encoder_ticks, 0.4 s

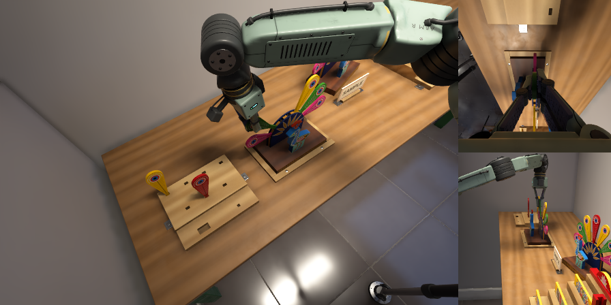R joints 35 114 -94 80 106 -104 148, 779 11 166, -7 -25 -97, 97 -24 -1, 5. Torso joints 584. Base. Camera 541 300 602, 44 -35 -83, -72 -68 -9
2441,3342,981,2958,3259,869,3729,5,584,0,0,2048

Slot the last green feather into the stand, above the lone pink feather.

2466,3331,980,2983,3248,881,3728,0,584,0,0,2048
